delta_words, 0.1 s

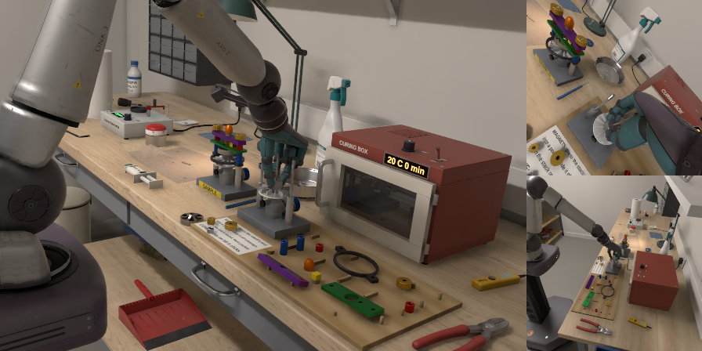R 48 349 1056, -1 100 0, 53 0 85, 16, tips 14 31 124, 25 59 125, 7 64 125, -10 43 56, -22 42 51. Base. Camera 456, 2 31 95, 100 -7 0

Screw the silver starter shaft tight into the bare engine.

R near 2 tipaway 0 close 13t501503499i500499500m500499500r500500500l500500500 B500500500
